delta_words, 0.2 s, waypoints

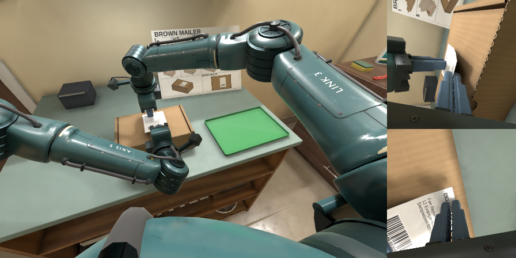R -156 368 452, -9 97 23, -29 -25 92, 4. L -109 364 361, -29 28 91, 9 96 -26, 0. Base. Head -18 45. Camera 462, 0 71 71, 100 0 0

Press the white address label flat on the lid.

R down 2 tipaway 0 open 3 L up 4 near 2 tipaway 0 open 12 B500499500 E501500
